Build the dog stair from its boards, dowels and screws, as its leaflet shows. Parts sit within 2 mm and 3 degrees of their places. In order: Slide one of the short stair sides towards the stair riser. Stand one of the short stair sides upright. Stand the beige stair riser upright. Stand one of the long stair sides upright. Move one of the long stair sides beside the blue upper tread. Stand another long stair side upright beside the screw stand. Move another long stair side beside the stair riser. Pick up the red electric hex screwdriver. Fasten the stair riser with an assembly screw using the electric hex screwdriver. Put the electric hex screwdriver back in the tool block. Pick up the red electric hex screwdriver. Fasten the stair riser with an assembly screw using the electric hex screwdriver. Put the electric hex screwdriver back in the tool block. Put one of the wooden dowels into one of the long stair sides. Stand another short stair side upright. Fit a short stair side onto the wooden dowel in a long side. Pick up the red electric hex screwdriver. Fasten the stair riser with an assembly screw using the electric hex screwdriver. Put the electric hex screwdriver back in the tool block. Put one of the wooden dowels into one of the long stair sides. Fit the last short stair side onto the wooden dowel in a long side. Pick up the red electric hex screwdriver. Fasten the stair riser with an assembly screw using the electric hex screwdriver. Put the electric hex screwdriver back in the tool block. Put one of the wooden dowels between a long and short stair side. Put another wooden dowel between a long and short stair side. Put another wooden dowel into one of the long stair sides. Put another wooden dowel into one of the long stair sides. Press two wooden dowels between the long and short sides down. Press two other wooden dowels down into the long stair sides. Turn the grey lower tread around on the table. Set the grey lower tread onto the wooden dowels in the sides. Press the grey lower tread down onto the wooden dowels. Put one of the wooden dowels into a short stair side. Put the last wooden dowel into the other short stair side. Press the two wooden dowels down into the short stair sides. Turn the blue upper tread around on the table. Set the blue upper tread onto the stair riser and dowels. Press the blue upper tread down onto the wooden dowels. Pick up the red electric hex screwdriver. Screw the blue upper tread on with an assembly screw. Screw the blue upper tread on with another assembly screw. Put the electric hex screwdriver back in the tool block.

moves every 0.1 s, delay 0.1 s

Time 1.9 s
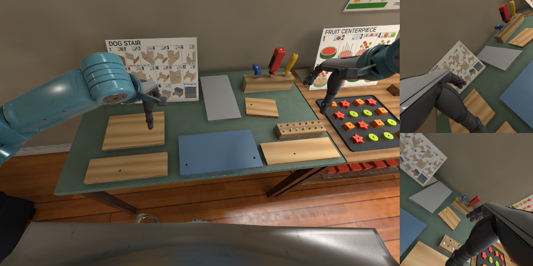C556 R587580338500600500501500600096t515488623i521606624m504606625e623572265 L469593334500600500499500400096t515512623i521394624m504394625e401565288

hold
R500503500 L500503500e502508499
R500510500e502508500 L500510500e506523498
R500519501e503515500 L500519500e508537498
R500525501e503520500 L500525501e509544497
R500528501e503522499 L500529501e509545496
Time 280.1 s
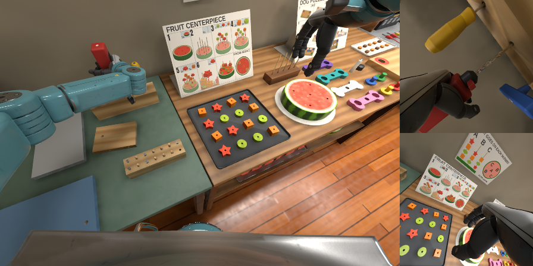C556 R566555340500600499501501600058t515510624i521583625m504583625e619545284 L408589383401509507493502400000t520476625i520460607m506469587e417560298

L501505500
L500505500
L500506500
L501506500
L501505500
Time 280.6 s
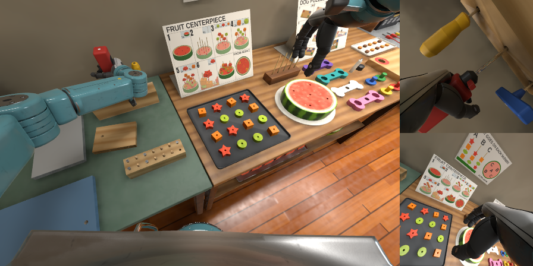C556 R566555340500600499501501600058t515510624i521583625m504583625e619545284 L408592383401509507493502400000t520476625i520460607m506469587e418561298

L500505499
L500505499
L500506500
L500506500
L500505500
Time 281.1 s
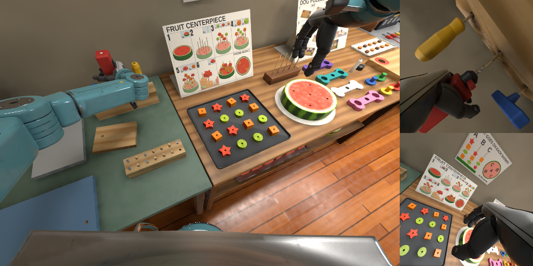C556 R566555340500600499501501600058t515510624i521583625m504583625e619545284 L408595383401509507493502400000t520476625i520460607m506469587e420563298

L500504500
L500499500
hold
hold
hold
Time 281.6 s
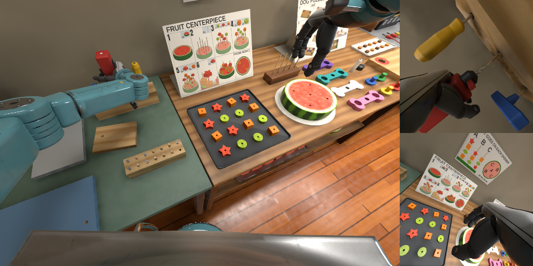C556 R566555340500600499501501600058t515510624i521583625m504583625e619545284 L408595383401509507493502400000t520476625i520460607m506469587e420563298

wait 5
L500500500
hold
L500501500
L500502500
hold
hold
L500503500
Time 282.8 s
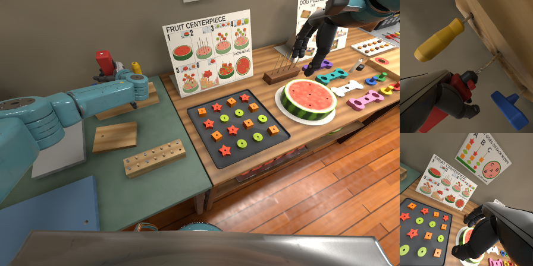C556 R566555340500600499501501600058t515510624i521583625m504583625e619545284 L408595384401509507493502400000t520476625i520460607m506469587e420563298

hold
L501500500
hold
hold
hold
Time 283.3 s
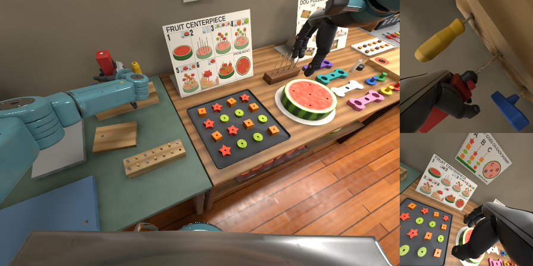C556 R566555340500600499501501600058t515510624i521583625m504583625e619545284 L408595383401510507493502400000t520476625i520460607m506469587e420563298

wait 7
L499501500
L499502500
hold
L500503500
hold
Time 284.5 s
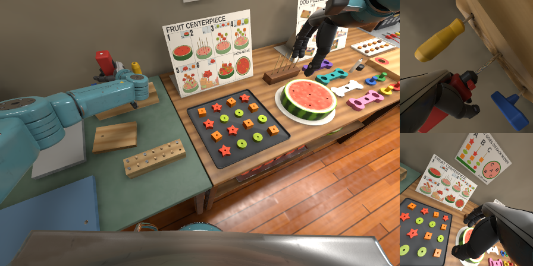C556 R566555340500600499501501600058t515510624i521583625m504583625e619545284 L408595384401510507493502400000t520476625i520460607m506469587e420563298

L500504500
L500504500500500501500
hold
hold
L500498499
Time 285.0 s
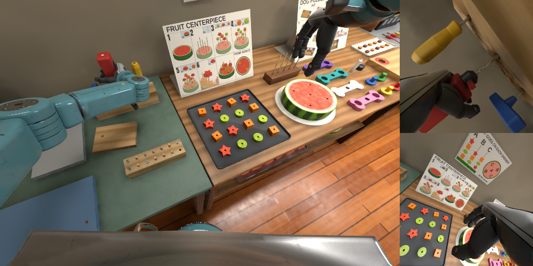C556 R566555340500600499501501600058t515510624i521583625m504583625e619545284 L408597383401509507493503400000t520476625i520460607m506469587e421564298

hold
hold
L500503500
L500509500
L500514500
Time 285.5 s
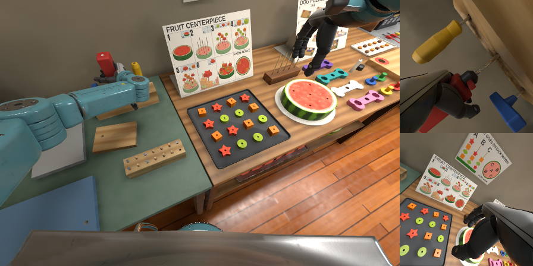C556 R566555340500600499501501600058t515510624i521583625m504583625e619545284 L408597383401509507493503400000t520476625i520460607m506469587e421564298

L501515500
L501513499
L501511499
L501510499
hold
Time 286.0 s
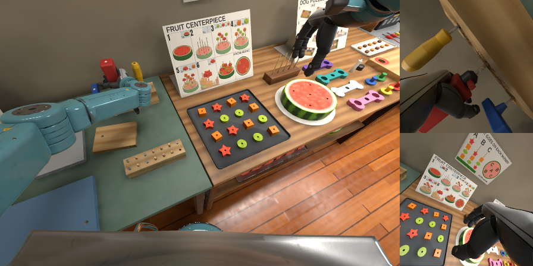C556 R566555340500600499501501600058t515510624i521583625m504583625e619545284 L408603383401509506494503400000t520476625i520460607m506469587e424567298

hold
Lt501481497m500505488
L501503499t500491499i500503498m500503493
Lt500501500i500499500m500501500
Lm500500499
Lt501501500i500499500m500499499
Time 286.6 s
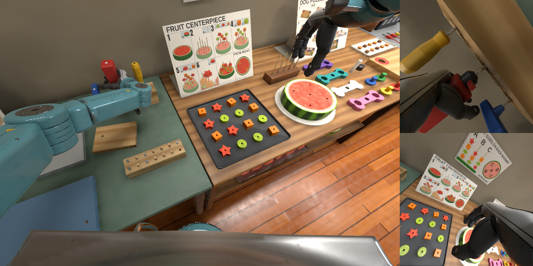C556 R566555340500600499501501600058t515510624i521583625m504583625e619545284 L408604384401509506494503400001t519479625i520458608m505468589e425568298

Lt501500500i500499500m500499499
Lt500501500i500497502m500495505
Lt497509500i502479513m499473526
Lt496515499i500462516m499459531
L504501498t495515498i499456511m499460525
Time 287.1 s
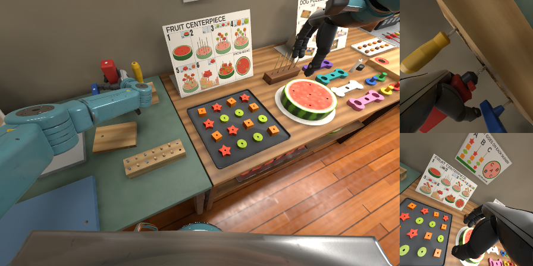C556 R566555340500600499501501600058t515510624i521583625m504583625e619545284 L408605384401510506494503400021t518485625i522444618m505453607e425568298

L506498499t497507499i497462502m500474511
L506496500t499499499i499492500m500488504
L503493500t500495500i501507500m500495502
L500491500i501512501m500497501
L499491500
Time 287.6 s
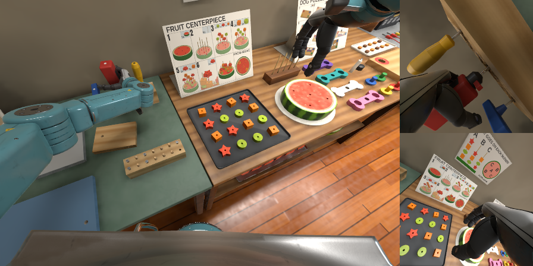C556 R566555340500600499501501600058t515510624i521583625m504583625e619545284 L410603383401509507493502400061t515492624i521413625m504418625e425568298

L500494500
L500498500
hold
hold
L500488500
L500474500
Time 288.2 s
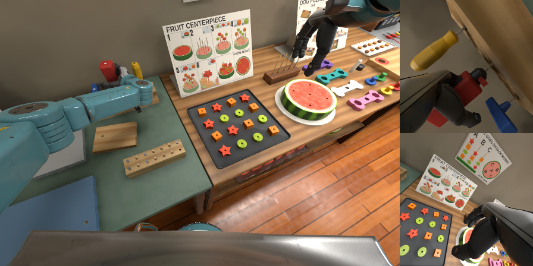C556 R566555340500600499501501600058t515510624i521583625m504583625e619545284 L410601383401509507493502400059t515490624i521416625m504417625e424566298

L500462500
L500457500e486478504
L500457500
L500461500
L500468500
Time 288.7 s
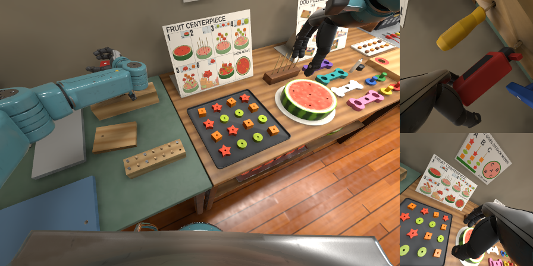C556 R566555340500600499501501600058t515510624i521583625m504583625e619545284 L410582383401509507493502400059t515490624i521416625m504417625e416558299

L500475500
L499486500
hold
hold
hold
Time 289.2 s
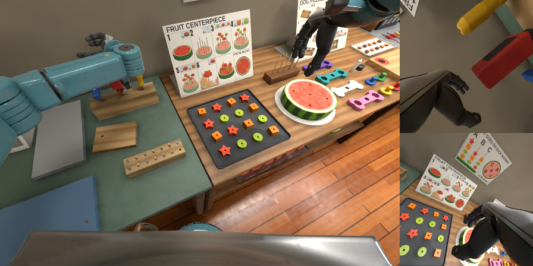C556 R566555340500600499501501600058t515510624i521583625m504583625e619545284 L410572383401509507493502400059t515490624i521416625m504417625e414553299

B501503504
B502511515
B503522530
L496502501500500500500 B505534545
B506543557
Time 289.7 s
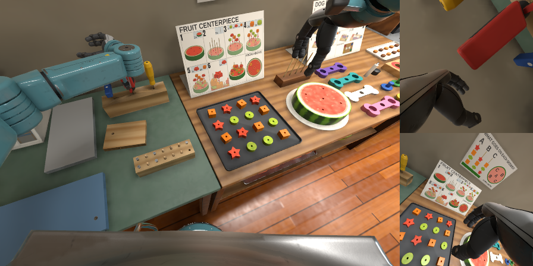C556 R566555340500600499501501600058t515510624i521583625m504583625e622545281 L410572383401509507493502400059t515490624i521416625m504417625e417553300

L498501500 B507548565
B506551569
B506551569
B506548565
B506542557
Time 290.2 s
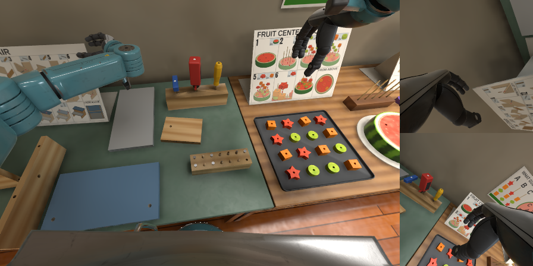C556 R566555340501600499501501600058t515510624i521583625m504583625e624545280 L410572383401509507493502400059t515490624i521416625m504417625e419553301

B505533545
B503522531
B501510515
hold
hold
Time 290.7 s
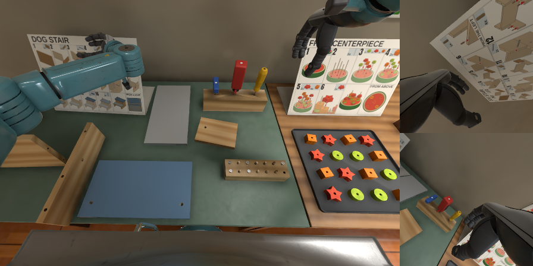C556 R567555340501600499501501600058t515510624i521583625m504583625e620545284 L410572383401509507493502400059t515490624i521416625m504417625e415553299

hold
hold
hold
hold
hold
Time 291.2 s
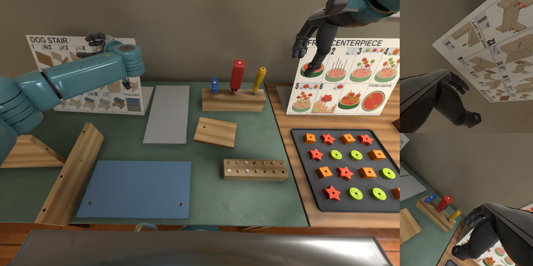C556 R566555340500600499501501600058t515510624i521583625m504583625e619545284 L410572383401509507493502400059t515490624i521416625m504417625e414553299

hold
R496502507502498493500 L503498496500500492500
R494504515503497487500e488492513 L506496492499500484500
R492505518504496484500e487487514 L507495491499500481500
R492505518504496484500e487488513 L507496491499499481500
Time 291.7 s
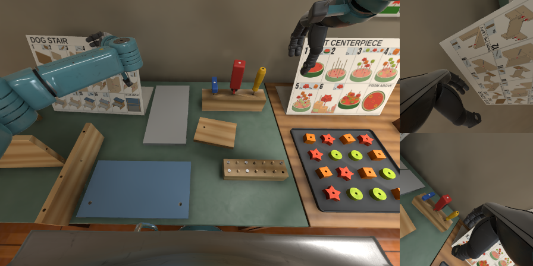C556 R565556344512599502498499600058t515510624i521583625m504583625e617544286 L412571381403523507493503400059t515490624i521416625m504417625e412553298

R492506518504495483500 L508496491499499481500
R492506518504495483500 L507496490498499481500
R492506518505496484500 L506496490499500481500
R492506518505496484500 L507496491499500480500
R493506518504496484500 L506496491499499480500
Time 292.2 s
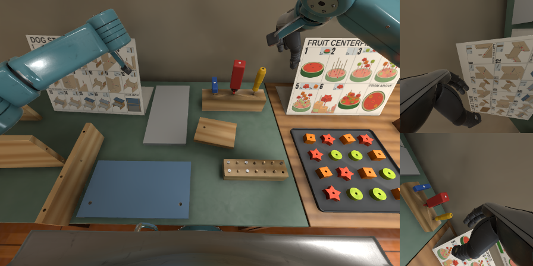C556 R562559354540591511489493599058t515510624i521583625m504583625e609540293 L416571376416555506495503400059t515490624i521416625m504417625e408551296

R493507518504495484500 L506496491499499481500
R493507518504495484500 L506497490499499481500
R493507518504496483500 L506497490498500481500
R492507518504496483500 L506496490498500481500
R492507518505495484500 L506497491499499481500e490499493
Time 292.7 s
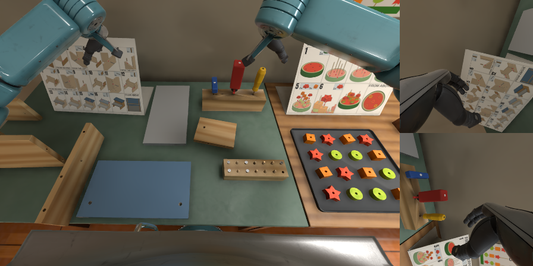C556 R559562363564574521479491597058t515510624i521583625m504583625e600539299 L420570371440580504497502400059t515490624i521416625m504417625e403551293

R493507517505495484500 L507497490499499480500
R494507517504496484500 L507497488499500480500
R494507518504496484500 L508497487499500481500
R493507518504495484500 L509497486499499481500
R493508518504495484500 L512497484499500481500
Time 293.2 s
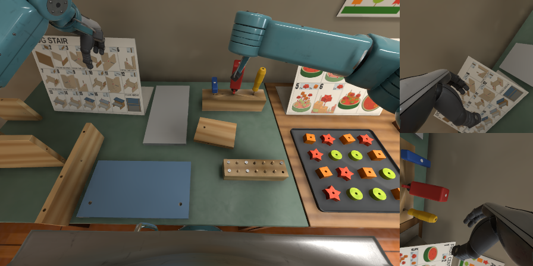C556 R556565373580551531469491595058t515510624i521583625m504583625e591540303 L426569365471596502498502400059t515490624i521416625m504417625e398552289

R494508518504496484500 L515497480498500481500
R494508518504496484500 L521496473498500484500
R494508518504495484500 L526495466499499487500
R495508517504495484500 L529495465
R495508517504495484500 L527496468
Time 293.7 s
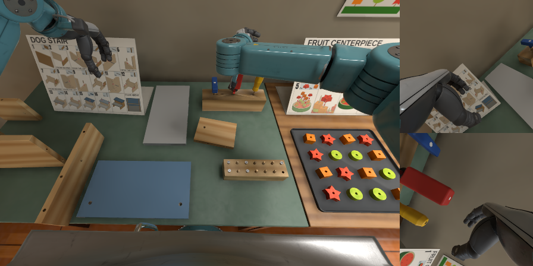C556 R553568384589520541459496591058t515510624i521583625m504583625e581542305 L439566350500600501499501400059t515490624i521416625m504417625e393557283

R495508518504495484500 L523496474e501498503
R495508517503496485500 L518498480e499494502
R497505510502497491500 L510498489e499494501
R499501503 L503499496
hold
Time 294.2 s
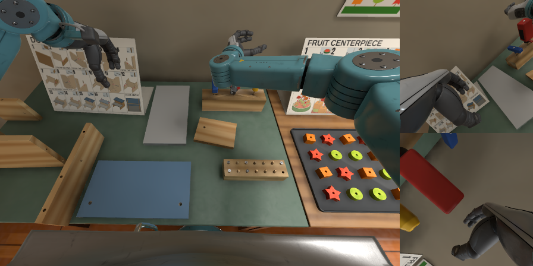C556 R551570391589500547453500589058t515510624i521583625m504583625e575545306 L446565341499600501499501400059t515490624i521416625m504417625e393555284

R500501500500500500500
hold
R500500500
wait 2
R501499500 L501500501
hold
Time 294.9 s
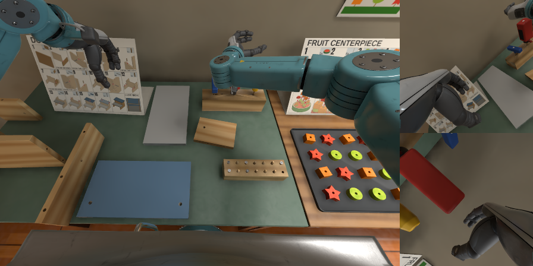C556 R551570391588500547453500588058t515510624i521583625m504583625e575545306 L446565341499600500499500400059t515490624i521416625m504417625e393555284

hold
hold
R499509500
R499518500
R499521500
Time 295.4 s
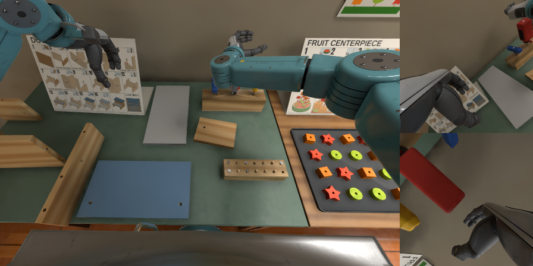C556 R552571391588500547453500588058t515510624i521583625m504583625e575546306 L446565341499600500499500400059t515490624i521416625m504417625e393555284

R500516500
R500509499
R499503500
hold
hold
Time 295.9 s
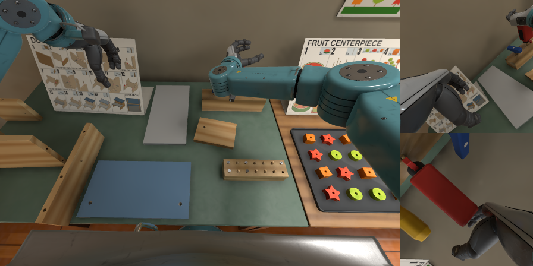C556 R551578390589500547453500589058t515510624i521583625m504583625e573550305 L446565341499600500499500400059t515490624i521416625m504417625e393555284

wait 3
R501502500
R501505500
R500506500
R499506500
R500506500
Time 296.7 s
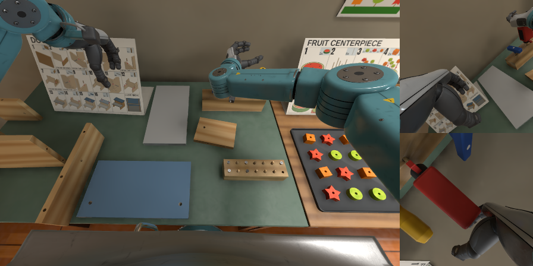C556 R551580391588500547453500588058t515510624i521583625m504583625e572551305 L446565341499600500499500400059t515490624i521416625m504417625e393555284

R501506500
R501506500
R500506500
hold
hold
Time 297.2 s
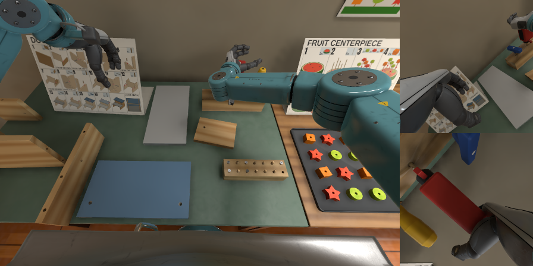C556 R551583391588500547453500588058t515510624i521583625m504583625e572553305 L446565341499600500499500400059t515490624i521416625m504417625e393555284

hold
R500512500
R500524500
R500531500500500499500e488516497
R500532500e486516496
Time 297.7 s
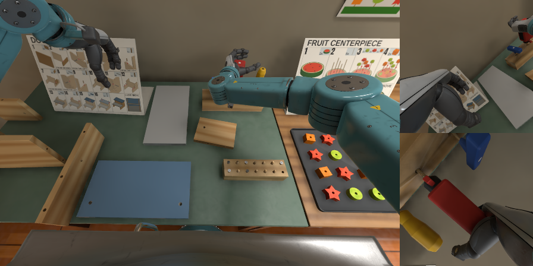C556 R552587391589500546454500589058t515510624i521583625m504583625e570556304 L446565341499600500499500400059t515490624i521416625m504417625e393555284

R500530500
R501527500
R504521501
R506515503
R504507502
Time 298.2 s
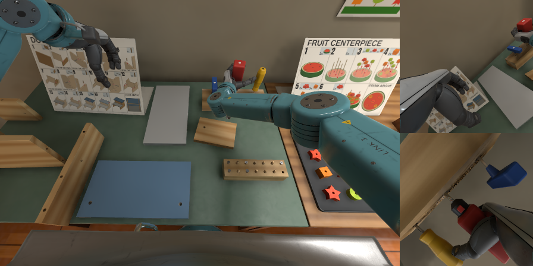C556 R552602391589499546454500589058t515510624i521583625m504583625e564564301 L446565341499600500499500400059t515490624i521416625m504417625e393555284

hold
hold
hold
Rt500510500i500491500m500491500
Rt500516500i501487501m499486502
Rt500516500i501476495m500477492
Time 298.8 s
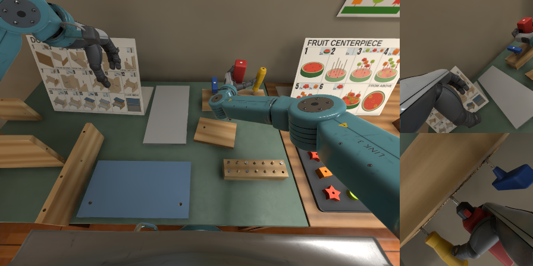C556 R553604391589499547453500589054t515512624i521581626m504582625e564565301 L446565341499600500499500400059t515490624i521416625m504417625e393555284

Rt501520499i501476494m500477491
Rt502522498i500477492m501478489
Rt502524496i498479489m501482488
R500501500t502525495i497479489m501484488
Rt503526494m501487488
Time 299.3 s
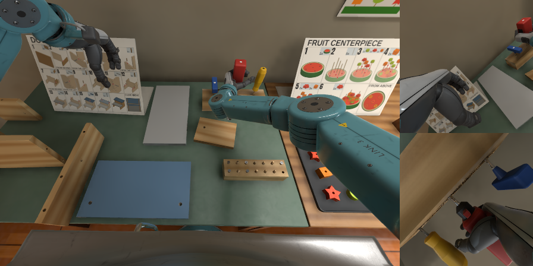C556 R553603391589499546454500589012t515525625i523557620m505548613e563565301 L446565341499600500499500400059t515490624i521416625m504417625e393555284

Rm501486487
hold
Rt500496502m500502503
Rt500494502m499507509
Rm499511512
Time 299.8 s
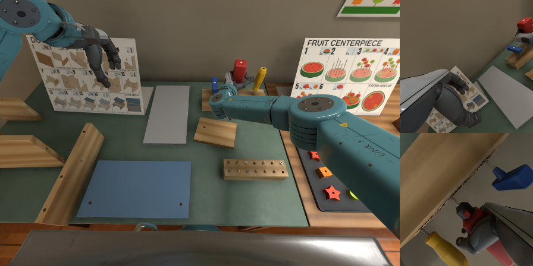C556 R553604391588500547453501588001t515526624i519549615m506534601e564565301 L446565341499600500499500400059t515490624i521416625m504417625e393555284

Rt501507501i502490495
Rt500518500i501490495m500496491
Rt498530497i501487488m500485483
Rt499539491m500486483
Rt498537491m500489482
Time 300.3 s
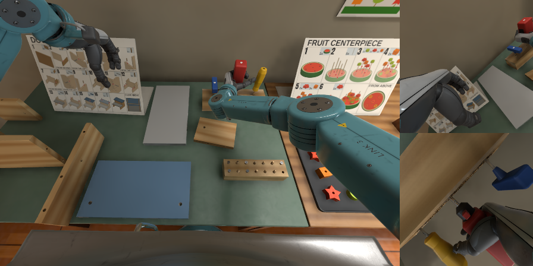C556 R553604391589500546454500589009t513516626i520544612m505536602e563565301 L446565341499600500499500400059t515490624i521416625m504417625e393555284

Ri500490494m501491481
Rt499526494m501492481
Rt499524495i500491495m502494481
Rt499524495m501494481
R502499499499500499500
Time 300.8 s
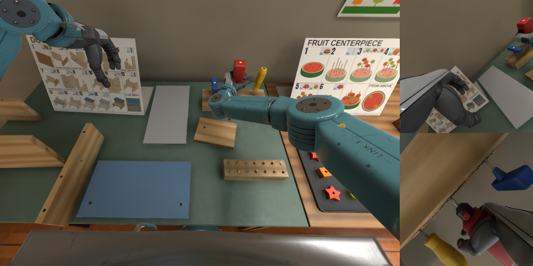C556 R553604391589500546454499589000t512527623i520541609m506530588e563565301 L446565341499600500499500400059t515490624i521416625m504417625e393555284

hold
hold
hold
R502491500
R502481500
R502470501
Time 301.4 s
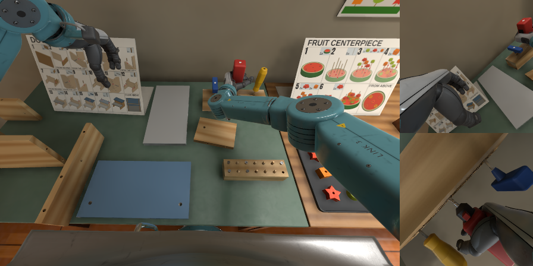C556 R553603391589500546454499589000t512525623i520541608m506530587e563565301 L447565341499600500499500400059t515490624i521416625m504417625e393555284

R502464500
R502459500e518473508
R502457500e516471507
R501455501
R500455501
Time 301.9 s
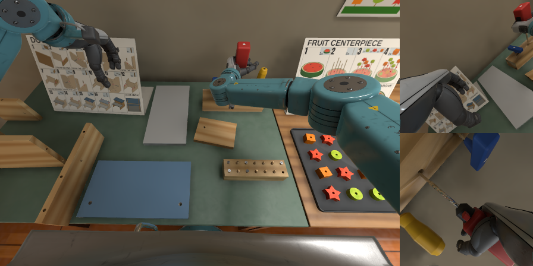C556 R553583391589500546454500589000t512524623i520541608m506530586e573551305 L446565341500600500499500400059t515490624i521416625m504417625e393555284

R500456500
R500457500
R500460500
R500463500e506478501
R500469500e505480500
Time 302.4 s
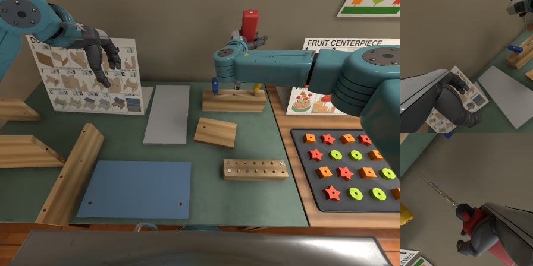C556 R553564391589499546454500589000t511524623i520541608m506530586e577542306 L446565341499600500499500400059t515490624i521416625m504417625e393555284

R500476500
R500486500
hold
hold
R499500500500500501500
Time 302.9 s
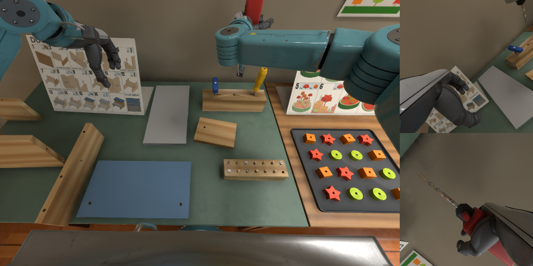C556 R553553391589499546454500589000t511524623i520541608m506530586e578536306 L446565341499600500499500400059t515490624i521416625m504417625e393555284

hold
B497501499
B488505495
L500499499500500499500 B476512489
R499497496 B464518484
B454523480
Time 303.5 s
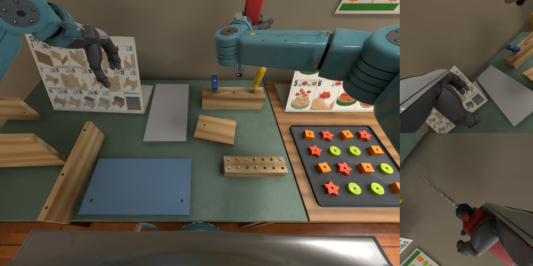C556 R553554391589500546454500589000t511524623i520541608m506530586e577536302 L446565341500600500499500400059t515490624i521416625m504417625e392555282

B448525477
B446527476
L500500499 B447527476
B451525478
B458520481
